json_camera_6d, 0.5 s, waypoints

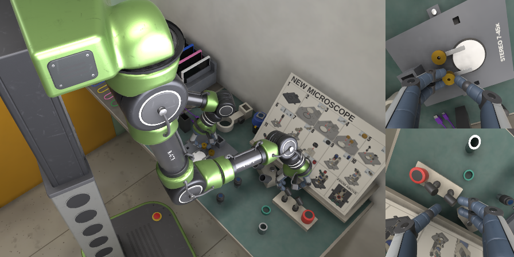R 338 198 1309, 1 63 78, -98 -14 12, 30, tips 0 -24 146, 12 23 147, -12 23 146. L 45 64 1518, 0 63 78, -97 18 -14, 14, tips 0 17 144, 12 -15 146, -12 -15 145. Base. Camera 1991, 0 -63 -78
{"right": {"position": [0.338, 0.198, 1.309], "rotation": [-0.184, 0.766, -0.615, -0.983, -0.139, 0.120], "gripper": 0.030, "thumb": [0.000, -0.024, 0.146], "index": [0.012, 0.023, 0.147], "middle": [-0.012, 0.023, 0.146]}, "left": {"position": [0.045, 0.064, 1.518], "rotation": [0.227, 0.759, -0.611, -0.974, 0.179, -0.139], "gripper": 0.014, "thumb": [0.000, 0.017, 0.144], "index": [0.012, -0.015, 0.146], "middle": [-0.012, -0.015, 0.145]}, "base": [0.000, 0.000, 0.000]}

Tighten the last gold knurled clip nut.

{"right": {"position": [0.338, 0.198, 1.309], "rotation": [-0.184, 0.767, -0.615, -0.983, -0.139, 0.121], "gripper": 0.030, "thumb": [0.000, -0.024, 0.146], "index": [0.012, 0.024, 0.147], "middle": [-0.012, 0.023, 0.146]}, "left": {"position": [0.045, 0.063, 1.515], "rotation": [0.498, 0.676, -0.543, -0.867, 0.389, -0.311], "gripper": 0.020, "thumb": [0.000, 0.020, 0.144], "index": [0.012, -0.017, 0.146], "middle": [-0.012, -0.017, 0.145]}, "base": [0.000, 0.000, 0.000]}
